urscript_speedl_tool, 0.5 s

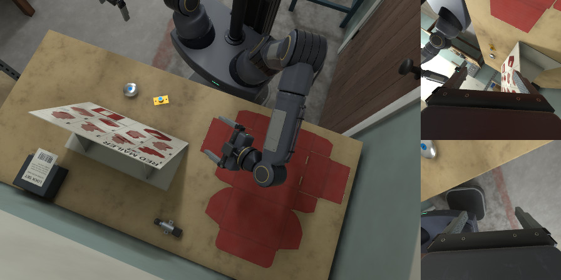R -341 889 728, 0 100 0, -78 0 62, 110. L 22 863 242, -62 51 60, -38 47 -80, 107. Base. Camera 1049, 1 97 26, 100 -1 0

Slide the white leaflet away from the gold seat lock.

speedl(in_tool([0.001, 0.000, 0.000, 0.00, 0.00, 0.00]), a=5) # right
rq_move(0) # right
speedl(in_tool([-0.098, 0.188, -0.003, -0.01, -0.02, -0.06]), a=5) # left
rq_move(140) # left
set_base([0.000, 0.000, 0.000])
